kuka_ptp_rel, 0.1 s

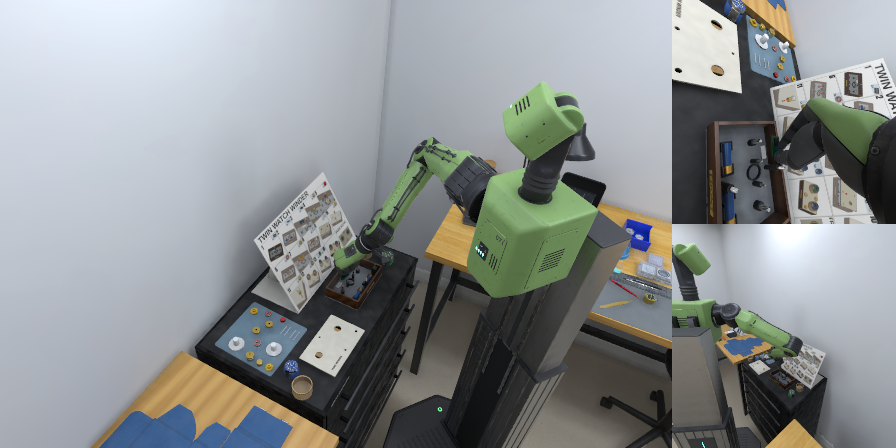R joints -48 62 118 -49 54, 266 -434 979, -12 -31 -94, 99 -11 -9, 0, tips 15 36 124, 16 55 126, 7 44 67, -10 41 60. Torso joints 926. Base. Camera 752 560 2147, -31 -69 -66, -92 40 2

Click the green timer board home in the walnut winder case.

PTP_REL {A1 -0.83, A2 1.35, A3 -3.41, A4 6.58, A5 -0.63}
